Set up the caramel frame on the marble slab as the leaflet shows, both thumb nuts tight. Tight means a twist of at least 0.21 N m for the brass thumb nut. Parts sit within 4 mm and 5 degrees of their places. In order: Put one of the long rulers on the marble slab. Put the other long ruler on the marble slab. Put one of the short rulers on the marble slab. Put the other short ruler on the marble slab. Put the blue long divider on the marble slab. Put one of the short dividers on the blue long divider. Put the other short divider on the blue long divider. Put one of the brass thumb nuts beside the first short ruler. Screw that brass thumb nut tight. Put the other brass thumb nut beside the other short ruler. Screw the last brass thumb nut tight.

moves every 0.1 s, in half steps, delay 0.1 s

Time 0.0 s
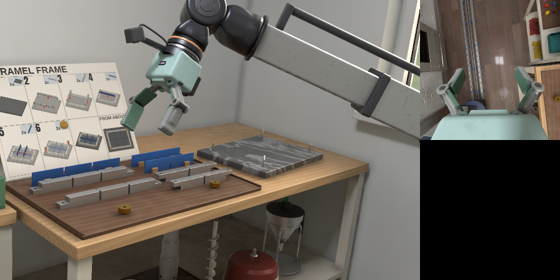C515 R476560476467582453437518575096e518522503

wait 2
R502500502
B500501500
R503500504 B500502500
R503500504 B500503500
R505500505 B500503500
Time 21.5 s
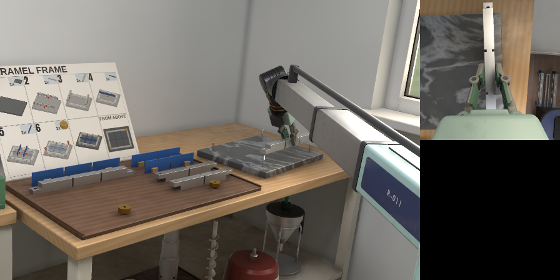C515 R568609679536582544578500437020e553564630

R500508502
R500510500
R500512500
R500510498
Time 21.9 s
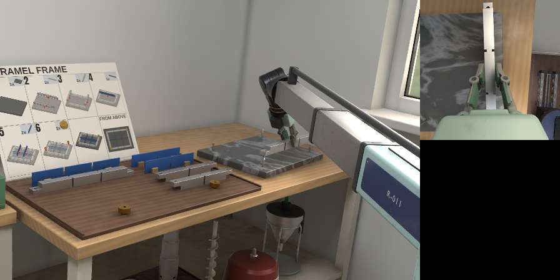C515 R568611680536582544578500437020e553566630

R498510500
R500510500
R500512500
R502512500
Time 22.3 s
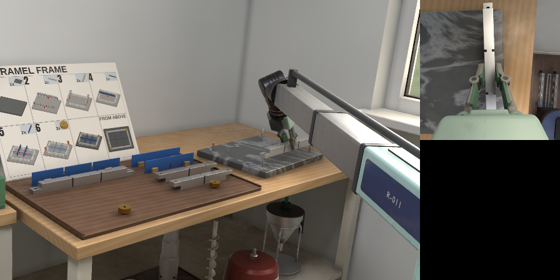C515 R567613680536582545578500437020e553568630

R502514498
R502516498
R502516500
R502516500
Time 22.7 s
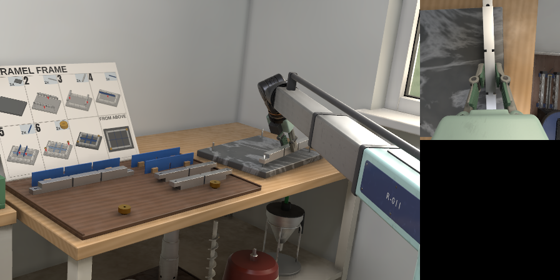C515 R567615679536582545578500437020e553570629

R502516500
R502518500
R502518502
R500500500500500500500
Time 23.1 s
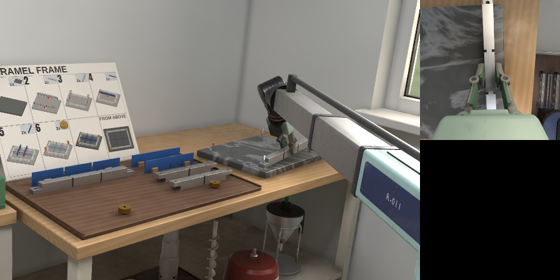C515 R567616679536582545578500437020e553571629

R502500498
hold
hold
hold
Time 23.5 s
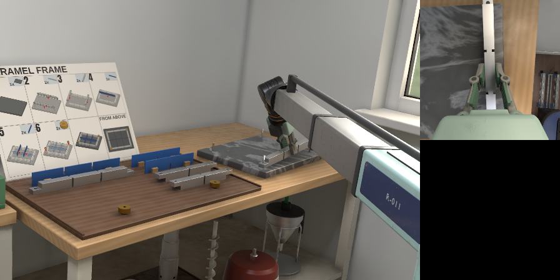C515 R568617679536582545578500437020e553571629

hold
hold
hold
R502504498
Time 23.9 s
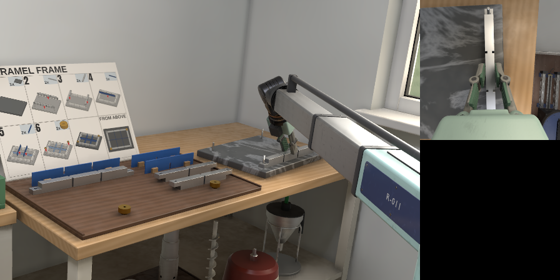C515 R568616679536582545578500437020e553571629

R502510498
R502514498
R502516500
R502514500
